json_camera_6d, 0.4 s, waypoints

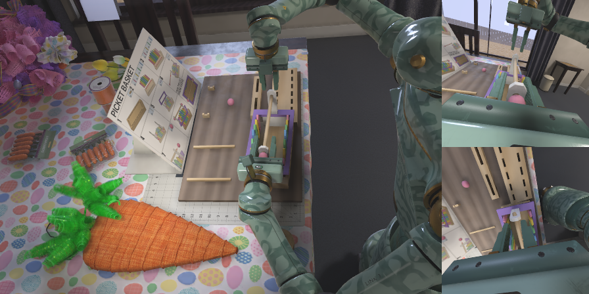R 141 -178 1209, 17 63 76, 97 2 -23, 24. L 119 -15 1132, 18 -76 62, 97 4 -24, 36. Base. Camera 1011, -16 -65 -74
{"right": {"position": [0.141, -0.178, 1.209], "rotation": [0.164, -0.774, 0.612, 0.972, 0.020, -0.235], "gripper": 0.024}, "left": {"position": [0.119, -0.015, 1.132], "rotation": [-0.159, -0.648, -0.744, 0.971, 0.036, -0.238], "gripper": 0.036}, "base": [0.000, 0.000, 0.000]}

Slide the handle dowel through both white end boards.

{"right": {"position": [0.150, -0.185, 1.242], "rotation": [0.168, -0.755, 0.634, 0.972, 0.019, -0.234], "gripper": 0.024}, "left": {"position": [0.120, -0.018, 1.134], "rotation": [-0.159, -0.649, -0.744, 0.971, 0.035, -0.238], "gripper": 0.036}, "base": [0.000, 0.000, 0.000]}
